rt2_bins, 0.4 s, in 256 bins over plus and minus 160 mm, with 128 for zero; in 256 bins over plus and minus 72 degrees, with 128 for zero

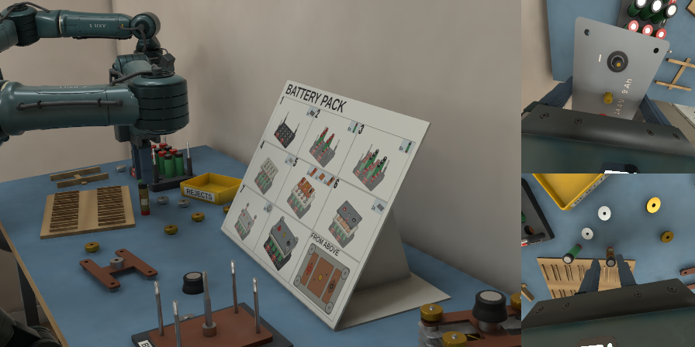R 386 -75 80, 0 -1 -100, -1 -100 1, 30. L 542 272 129, 0 0 -100, -100 2 0, 106. Base. Camera -33 -1374 485, 44 85 -29, 88 -48 -5

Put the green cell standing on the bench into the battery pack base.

0 141 174 142 128 128 128 186 128 128 128 128 128 128 33 128 128 128
